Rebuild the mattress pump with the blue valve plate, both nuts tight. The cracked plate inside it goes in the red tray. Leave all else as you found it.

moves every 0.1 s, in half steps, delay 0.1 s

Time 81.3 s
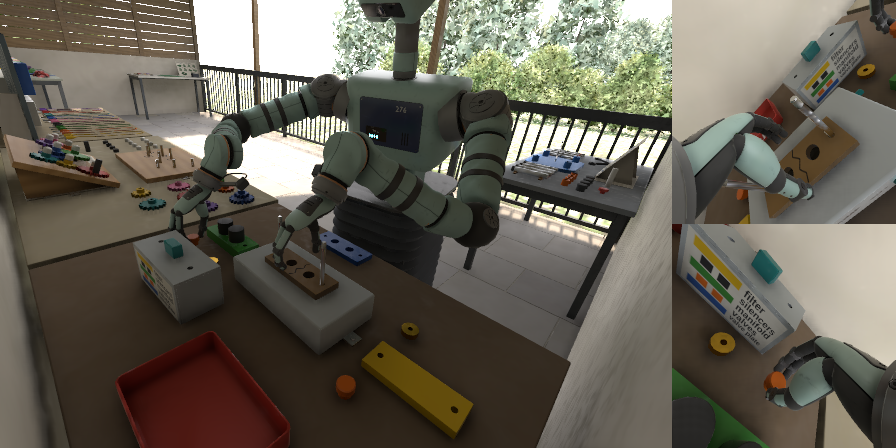C526 R425594403500600500431500428020t512522604i520555605m505555605e426550494 L489580369500600500570500572068t512501604i520421605m505421605e574567389

R504496499 L504498499
hold
hold
hold
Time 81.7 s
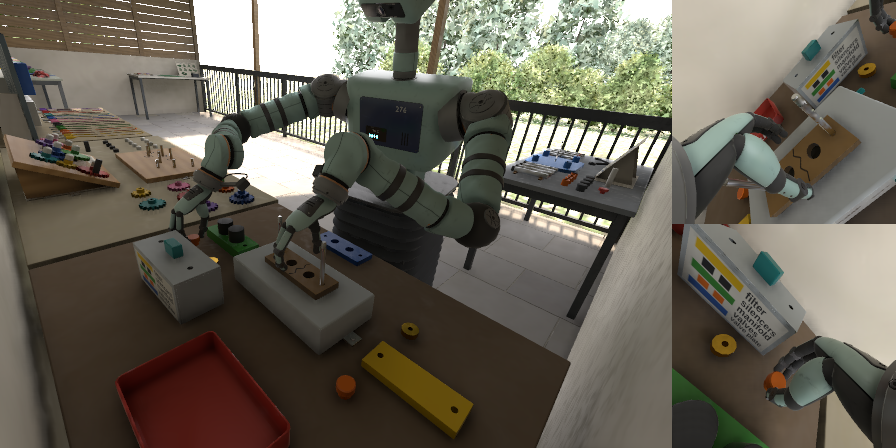C526 R426594403500600500431500428020t512522604i520555605m505555605e427550494 L490580369500600500570500572068t512501604i520421605m505421605e574568389

R502510502498500498500 L504512501500502500500
R502522502497500495500t501513496i499493498m500495498 L506526501t500497500i500504500m500503500
R502518502t500504499i500498499m500498499 L506528501t500495500i500506500m500505500
R502508500t500499500i500501500m500501500 L504522501t500495500i500506500m500505500
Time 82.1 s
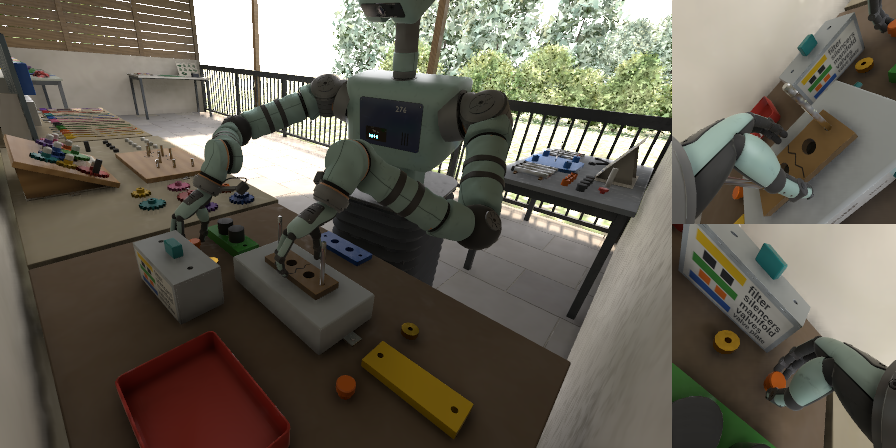C526 R426597403502600499431500428020t512522604i520555605m505555605e427551494 L490584369500600500570500571065t512500604i520423605m505422605e575569390

Rt500499500i500501500m500501500 L502510500t500495500i500506500m500505500
Rt500499500i500502500m500502500 Lt500495500i500506500m500505500
Rt500498500i500502500m500502500 Lt500495500i500506500m500505500
Rt500495500i500507500m500506500 Lt500495500i501500500m500505500
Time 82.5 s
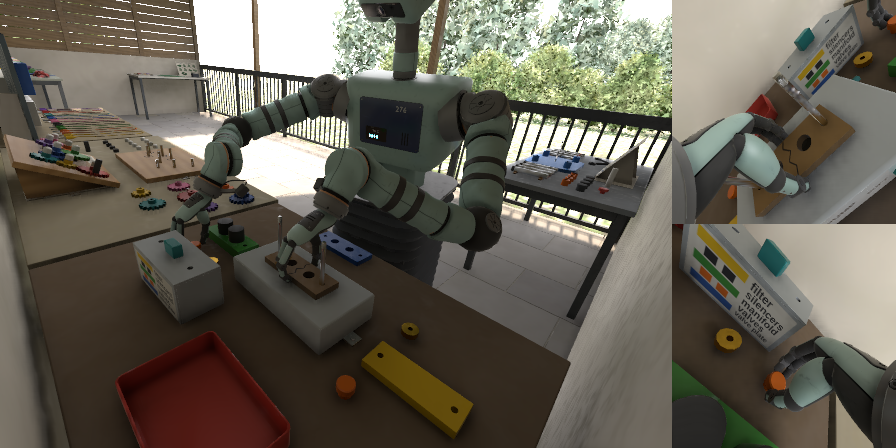C526 R426598403502600499431500428025t512520604i520557605m505557605e427552494 L490587368500600500570500571053t513494604i520429605m505428605e576570390

R502496502t501494500i500508500m500507500 Lt500499500i500501500m501500500
Ri500506500 Lt500493500i500504500m500502500
Lt501487499i499508500m500506499
Lt501483499i499510500m500509499
